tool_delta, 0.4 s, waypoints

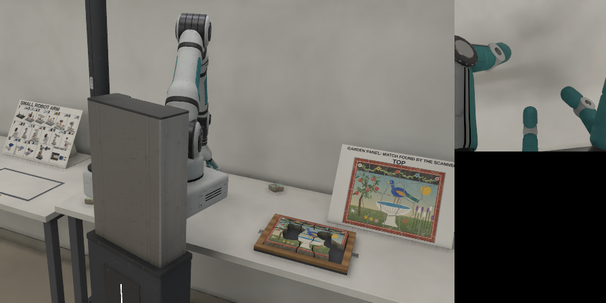R -80 672 1553, 0 100 -1, -2 1 100, 73, tips 0 -44 147, 113 -37 129, 26 36 147, -26 36 146, -110 -36 132. Base. Camera 746, 2 33 94, 100 -5 0

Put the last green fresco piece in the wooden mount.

R562558501499501437499t500500500i500500500m500500500r500500500l497499497 B500500500
